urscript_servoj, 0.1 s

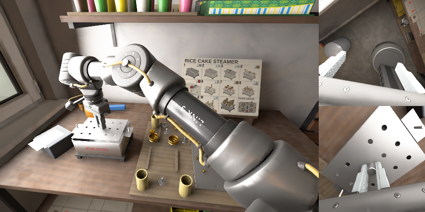R joints 112 -5 -136 44 -70 49 -150, 674 -125 139, 0 0 -100, 94 33 0, 17. L joints -9 134 30 126 -72 44 155, 361 396 280, 0 0 -100, 10 -99 0, 110. Torso joints 603. Base. Head -34 32. Camera 124 -50 542, 70 -48 -52, -56 -83 0
servoj([1.9503, -0.0953, -2.3729, 0.7755, -1.2227, 0.8482, -2.6097]) # right
rq_move(216) # right
servoj([-0.1569, 2.3474, 0.5240, 2.1980, -1.2506, 0.7610, 2.7067]) # left
rq_move(0) # left
set_torso([0.603])
set_base([0.000, 0.000, 0.0000])
set_head([-0.6001, 0.5527])

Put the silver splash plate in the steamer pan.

servoj([1.9457, -0.1000, -2.3831, 0.7646, -1.2183, 0.8561, -2.6124]) # right
rq_move(255) # right
set_base([0.000, 0.000, 0.0003])
